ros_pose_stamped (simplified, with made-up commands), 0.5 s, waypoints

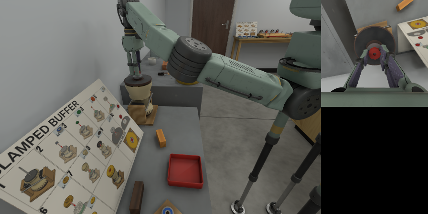R 756 -249 249, 0 0 -100, 34 94 0, 30. Camera 620 438 470, 4 -85 -52, -100 -3 -4
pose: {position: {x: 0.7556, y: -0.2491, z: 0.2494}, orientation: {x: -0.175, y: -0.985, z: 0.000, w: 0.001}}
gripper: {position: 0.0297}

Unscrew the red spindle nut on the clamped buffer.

pose: {position: {x: 0.7556, y: -0.2497, z: 0.2495}, orientation: {x: 0.346, y: -0.938, z: -0.001, w: 0.001}}
gripper: {position: 0.0001}
